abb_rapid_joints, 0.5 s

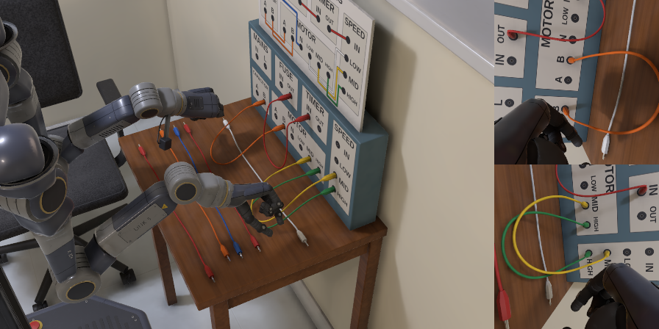R joints -40 10 38 111 -19 -62 -40, 527 -243 80, 36 -58 -73, 89 44 9, 11, tips 15 28 124, 15 65 126, 7 44 74, -10 40 66, -22 39 59. L joints -12 13 -6 105 -29 -66 -19, 545 175 76, 37 56 -74, -90 42 -13, 11, tips 15 -28 125, 15 -65 126, 6 -44 74, -10 -40 66, -21 -39 59. Torso joints 527. Base. Camera 137 -1064 1120, 27 67 -69, 91 -41 -3
T_ROB_R: MoveAbsJ [-40.0,9.9,37.7,111.1,-19.5,-61.8,-40.0], vmax, fine, tool0;
T_ROB_R: g_MoveTo 11.3;
T_ROB_R: Set_thumb [15.4,28.3,124.4];
T_ROB_R: Set_index [15.3,65.1,125.8];
T_ROB_R: Set_middle [6.7,44.1,74.1];
T_ROB_R: Set_ring [-10.0,40.2,66.0];
T_ROB_R: Set_little [-21.5,39.3,59.2];
T_ROB_L: MoveAbsJ [-12.4,12.6,-6.0,104.7,-28.5,-65.9,-18.7], vmax, fine, tool0;
T_ROB_L: g_MoveTo 11.1;
T_ROB_L: Set_thumb [14.9,-28.4,124.6];
T_ROB_L: Set_index [15.5,-65.2,125.7];
T_ROB_L: Set_middle [5.8,-43.8,74.1];
T_ROB_L: Set_ring [-10.0,-40.0,66.2];
T_ROB_L: Set_little [-21.1,-39.2,59.5];
Set_torso [527.5];
Set_base [0.0,0.0,0.0];

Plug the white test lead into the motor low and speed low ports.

T_ROB_R: MoveAbsJ [-40.9,29.8,39.5,88.5,-50.1,-64.2,-21.5], vmax, fine, tool0;
T_ROB_R: Set_thumb [15.8,28.6,124.6];
T_ROB_R: Set_index [15.3,65.3,125.8];
T_ROB_R: Set_middle [6.6,44.3,73.8];
T_ROB_R: Set_ring [-10.1,40.3,65.4];
T_ROB_R: Set_little [-21.4,39.5,59.1];
T_ROB_L: MoveAbsJ [-15.5,28.8,-4.9,83.1,-42.1,-77.6,-3.8], vmax, fine, tool0;
T_ROB_L: g_MoveTo 10.9;
T_ROB_L: Set_thumb [15.6,-28.5,124.6];
T_ROB_L: Set_index [15.3,-65.3,125.7];
T_ROB_L: Set_middle [5.7,-43.8,74.1];
T_ROB_L: Set_ring [-10.1,-40.2,65.4];
T_ROB_L: Set_little [-21.3,-39.2,59.4];
